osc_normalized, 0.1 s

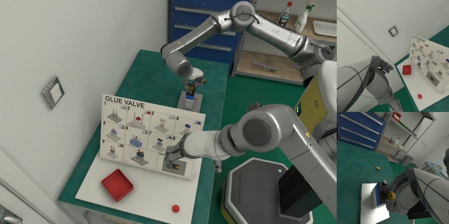R 608 -111 161, 1 0 -100, -63 -78 0, 32, tips 15 27 134, 26 75 135, 7 75 135, -11 43 71. L 527 422 413, 0 0 -100, -100 0 0, 104, tips 9 10 133, 25 -112 135, 7 -113 135, -11 -113 131. Base. Camera 537 730 963, 13 -63 -77, -97 -23 2

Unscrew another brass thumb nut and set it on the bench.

[0.000, 0.000, 0.000, 0.008, -0.003, -0.314, 0.39, 0.000, 0.000, 0.000, 0.000, 0.000, 0.000, 0.000, 0.000, 0.000, 0.000, 0.000, 0.000, 0.000, 0.000, 0.000, 0.000, 0.000, 0.000, -1.00, 0.000, 0.000, 0.000, 0.000, 0.000, 0.000, 0.000, 0.000, 0.000, 0.000, 0.000, 0.000, 0.000, 0.000, 0.000]
